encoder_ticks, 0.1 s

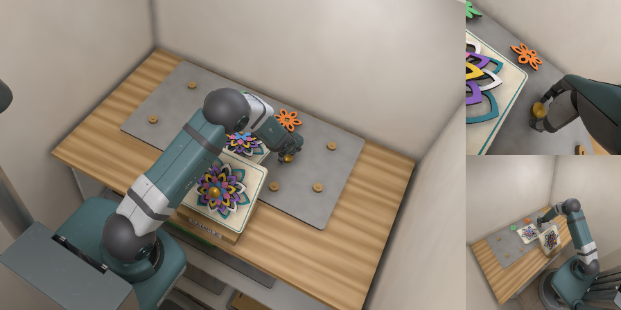R joints 14 48 100 -6 0, 659 -133 26, 1 0 -100, 97 -24 1, 24, tips 16 19 125, 15 74 126, 7 43 74. Torso joints 690. Base. Camera -218 -365 1209, 53 26 -81, 52 -85 7
2207,2594,3185,1984,2048,24,16,19,125,15,74,126,7,43,74,690,0,0,2048

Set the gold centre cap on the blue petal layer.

2207,2594,3185,1985,2048,18,16,23,125,15,68,126,7,43,74,690,0,0,2048
